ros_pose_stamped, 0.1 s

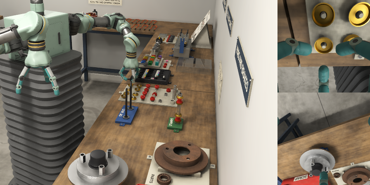R 382 -368 284, 1 0 -100, 55 84 0, 142, tips 0 -82 147, 71 41 147, -71 41 147. L 332 401 40, 0 -1 -100, 73 -68 1, 41, tips 0 29 132, 25 -14 133, -24 -14 133. Base. Camera 1246 -1190 776, -43 81 -40, 87 49 3
right_pose: {position: {x: 0.3824, y: -0.3677, z: 0.2842}, orientation: {x: 0.285, y: 0.959, z: -0.001, w: 0.003}}
right_gripper: {position: 0.1421}
right_thumb: {thumb_x: 0.0000, thumb_y: -0.0818, thumb_z: 0.1467}
right_index: {index_x: 0.0707, index_y: 0.0408, index_z: 0.1467}
right_middle: {middle_x: -0.0707, middle_y: 0.0408, middle_z: 0.1467}
left_pose: {position: {x: 0.3321, y: 0.4005, z: 0.0402}, orientation: {x: 0.917, y: 0.399, z: -0.002, w: 0.004}}
left_gripper: {position: 0.0409}
left_thumb: {thumb_x: 0.0000, thumb_y: 0.0286, thumb_z: 0.1322}
left_index: {index_x: 0.0248, index_y: -0.0141, index_z: 0.1326}
left_middle: {middle_x: -0.0244, middle_y: -0.0141, middle_z: 0.1326}
base: {forward: 0.0000, left: 0.0000, turn_left: 0.000}

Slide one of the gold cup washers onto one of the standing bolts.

right_pose: {position: {x: 0.3829, y: -0.3680, z: 0.2840}, orientation: {x: 0.285, y: 0.959, z: 0.000, w: 0.003}}
left_pose: {position: {x: 0.3324, y: 0.4017, z: 0.0321}, orientation: {x: 0.915, y: 0.402, z: 0.002, w: 0.004}}
left_gripper: {position: 0.0410}
left_thumb: {thumb_x: 0.0000, thumb_y: 0.0285, thumb_z: 0.1322}
left_index: {index_x: 0.0244, index_y: -0.0145, index_z: 0.1328}
left_middle: {middle_x: -0.0247, middle_y: -0.0141, middle_z: 0.1328}
